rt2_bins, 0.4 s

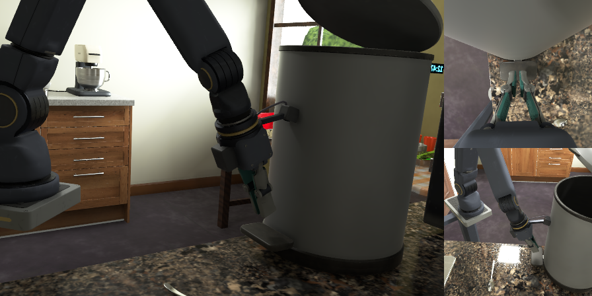R 512 60 95, 30 30 -91, 70 -72 0, 6. Camera 580 -608 318, -20 96 -20, 97 22 7

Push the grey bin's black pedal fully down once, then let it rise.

0 102 104 169 128 127 128 88
